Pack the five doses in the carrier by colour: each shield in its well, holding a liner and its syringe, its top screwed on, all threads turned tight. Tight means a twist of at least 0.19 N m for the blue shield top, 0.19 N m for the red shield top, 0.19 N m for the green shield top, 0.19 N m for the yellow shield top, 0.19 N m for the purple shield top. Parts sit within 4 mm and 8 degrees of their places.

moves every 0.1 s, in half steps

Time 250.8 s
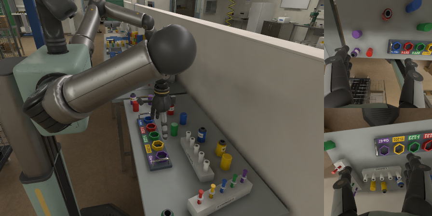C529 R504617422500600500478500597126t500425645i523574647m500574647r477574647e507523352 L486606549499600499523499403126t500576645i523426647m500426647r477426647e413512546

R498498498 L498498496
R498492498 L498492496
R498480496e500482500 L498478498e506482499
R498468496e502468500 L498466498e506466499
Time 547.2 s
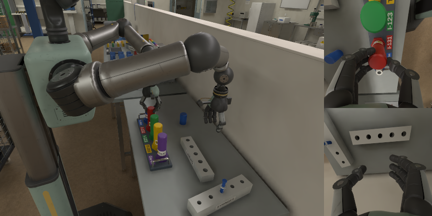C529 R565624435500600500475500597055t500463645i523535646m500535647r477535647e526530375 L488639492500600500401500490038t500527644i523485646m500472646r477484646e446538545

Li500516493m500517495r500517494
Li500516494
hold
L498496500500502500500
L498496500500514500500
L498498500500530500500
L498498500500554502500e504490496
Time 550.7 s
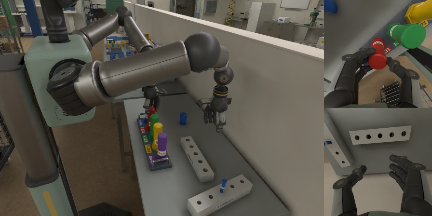C529 R565624435500600500475500597055t500463645i523535646m500535647r477535647e526530375 L488640492500600501444501417037t500527644i523486646m500472646r477484646e448523537

L498496496500542500500t500478492i500512495m500513497r500513495
L498496498500520500500t500492498i500504499m500505499r500504499
L498494500t500501500i500499500m500499500r500499500
hold
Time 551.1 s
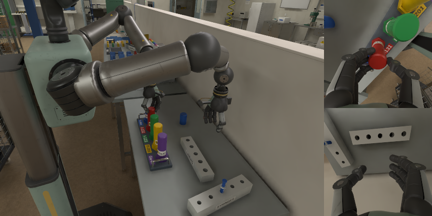C529 R565624435500600500475500597055t500463645i523535646m500535647r477535647e526530375 L488640492500600501429501430039t500528644i523485647m500471646r477483646e448522537

L500496500498498500500
L500496498498488500500t500500499i500500499m500499500r500500499
L498498498500472500500t500502500i500497500m500497500r500498500
L498498500500450500500t500507500i500491500m500494500r500491500
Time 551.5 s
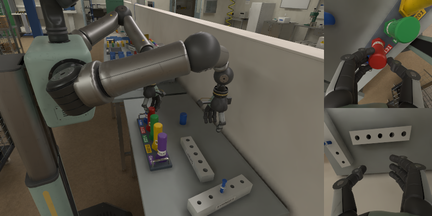C529 R565624435500600500475500597055t500463645i523535646m500535647r477535647e526530375 L488640492500600500436500423043t500530644i523483646m500469646r477480647e448522537

L498498500500432500500t500511500i500485500m500491500r500483499
L496498500500416500500t500508500i500484500m500493500e501514506
L496500500500404500500t500504500m500497500r500492500
L498500500500400498500t500500501m500501500
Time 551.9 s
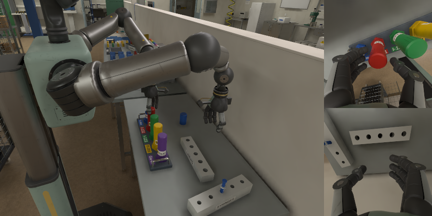C529 R565624435500600500475500597055t500463645i523535646m500535647r477535647e526530376 L488640493500600500491500400059t500539644i523467646m500462646r477465646e447525539

L498498500500398498500t500498500i500503500r500501500e499518510
L496498500500398500500t500495500i500505500m500505500r500505500
L496498500500400500500t500495500m500505500
L498500498498400498500t500495500i500505500m500505500r500504500e499516508
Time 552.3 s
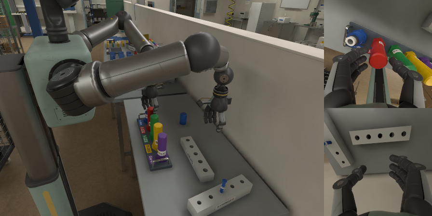C529 R565624435500600500475500597055t500463645i523535646m500535647r477535647e526530376 L488640493500600500562500422052t500535645i523470647m500466646r477468646e447529542

L498500500500398498500t500495500i500505500m500505500r500504500
L498498500500398500500t500495500i500505500m500505500r500504500
L498498498498400500500t500495500i500505500m500505500r500504500
L498498498500410498500t500495500i500505500m500505500r500504500e500514504
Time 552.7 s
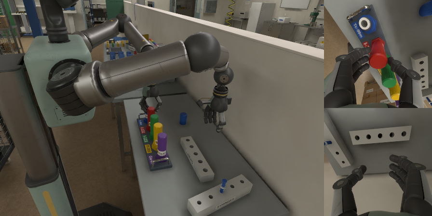C529 R565624435500600500475500597055t500463645i523535646m500535647r477535647e526530376 L488640493500600500599500485042t500530645i523476646m500471646r477472646e446533544

L498500500500422500500t500501500i500505500m500505500r500504500
L498498500500440500500i500505500m500499500r500504500
L498498498500460500500i500505500r500504500
L498500498500480500500i500505500r500504501
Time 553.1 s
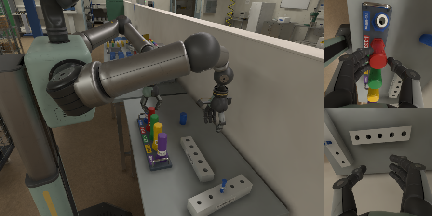C529 R565624435500600500475500597055t500463645i523535646m500535647r477535647e526530375 L488640493500600500596500528043t500531645i523481647m500471647r477477646e446535544

Li500505500r500504501
Li500505500r500505500
Li500501500r500506500
Li500499500r500506500
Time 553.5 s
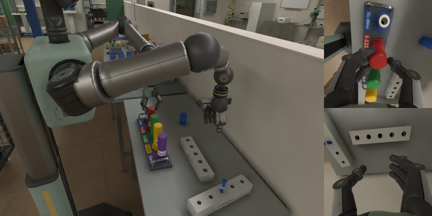C529 R565624435500600500475500597055t500463645i523535646m500535647r477535647e526530376 L488640493500600500594500533043t500531645i523485647m500471647r477483647e446535544

Lt500496499i500503499m500502499r500502499
Lt500486496i500508497m500507498r500507497
L500500500t500478493i500512495m500511497r500511495
Lt500479493i500512495m500511497r500512495
Lt500479494i500512496m500512498r500512496
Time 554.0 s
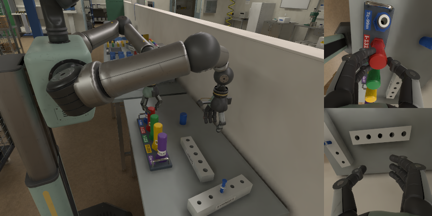C529 R565624435500600500475500597055t500463645i523535646m500535647r477535647e526530376 L488640493500600500594500533038t500528644i523487646m500472646r477484646e446535544

Lt500477492i500514495m500514497r500514495
Lt500474490i500515494m500515496r500515494
L498498498500502498500t500471488i500517493m500517495r500517493
L498498498500512498500
L498498498500528500500
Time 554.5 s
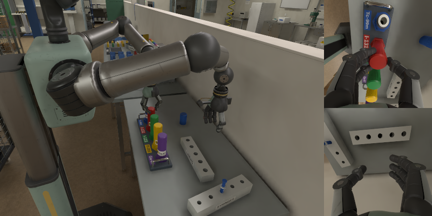C529 R565624435500600500475500597055t500463645i523535646m500535647r477535647e526530376 L488640493500600500595500532037t500528644i523487646m500473646r477484646e446535544

L498498498500548500500t500473489i500515494m500515496r500515494e503490494
L498498498502566500500t500479493i500511496m500512498r500511496
L498498498502582500500t500480493
L498498498500594500500e501486494
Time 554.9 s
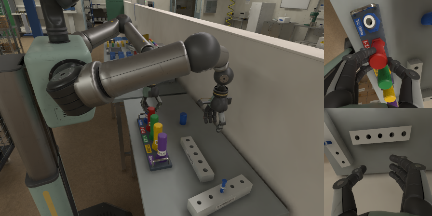C529 R565624435500600500475500597055t500463645i523535646m500535647r477535647e526530375 L488640493500600501599500483037t500528644i523487646m500473646r477484646e446533543

L496498498500600500500m500512497
L496498498500602500500
L496498498500600500500e503482490
L496498498500598500500t500476492i500513495m500513497r500512496
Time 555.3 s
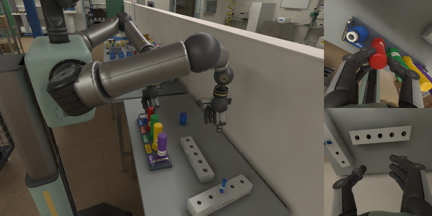C529 R565624435500600500475500597055t500463645i523535646m500535647r477535647e526530375 L488640493500600500561500421038t500528644i523487646m500473646r477484646e447529541

L496498498500590500500t500473490i500515494m500515496r500514495
L496498498500578500500t500471488i500516493m500517495r500515494
L498498500500558500500t500471488i500518493m500517495r500511496
L500498500500542500500i500520491r500506497
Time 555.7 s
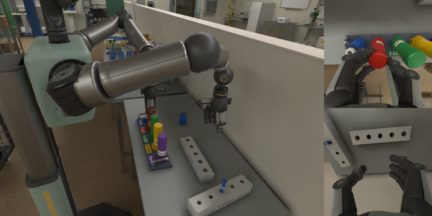C529 R565624435500600500475500597055t500463645i523535646m500535647r477535647e526530375 L488640493500600500511500401037t500527644i523484647m500473646r477491645e447527540

L500498500500524500500i500522491r500504498
hold
Li500524490r500501499
hold
R498500500 Lt500478492i500519493m500513497
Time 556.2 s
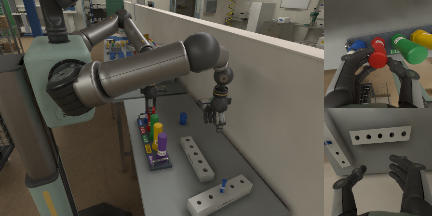C529 R565624435500600500475500597055t500463645i523535646m500535647r477535647e526530376 L487640493500600501502501400037t500527644i523483647m500473646r477492644e447526540

R498506500 Lt500492498i500507498m500505499r500501500
R498516498 Lt500501500i500500501m500499500r500499500
R498532498 L502500500i500499500
R498540498 L502498500r500498500
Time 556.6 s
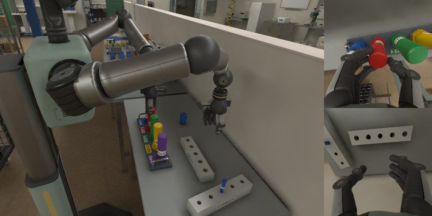C529 R565628435500600500475500597055t500463645i523535646m500535647r477535647e526532376 L487640493500600501501501400041t500530644i523481648m500471646r477492644e447526540

R498520500 L502486500t500501500i500500499m500499500
R498492498 L502468500t500502500i500498499m500497500r500495500
R498468500 L502446500t500507500i500492499m500493500r500488501
R496460498e493478507 L500434498t500512500i500485498m500491500r500481500e480460496
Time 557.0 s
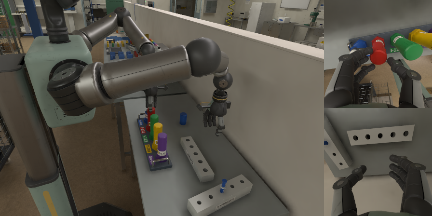C529 R565628435500600500475500597055t500463645i523535646m500535647r477535647e527532376 L488634493500600500500500400046t500532644i523478647m500468646r477486645e445523540

R496470498 L496442498t500510500i500486499r500479501
R498482498 L498458498t500505500i500491500m500497500
L500480498t500500501i500497500
L500494500t500498500m500501500
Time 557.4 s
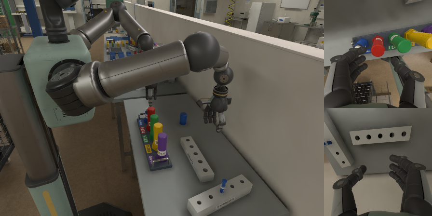C529 R565624435500600500475500597055t500463645i523535646m500535647r477535647e526529376 L488626493500600500500500400061t500541644i523465646m500462646r477467646e441517539

Lt500497500m500502500
Lt500497500
Lm500502500
hold
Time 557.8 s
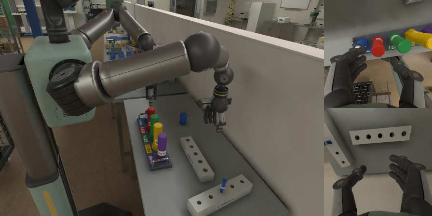C529 R565624435500600500475500597055t500463645i523535646m500535647r477535647e526529376 L488626493500600500501500400057t500538645i523465646m500464646r477465646e441517539

R496496500
hold
R496498500
hold
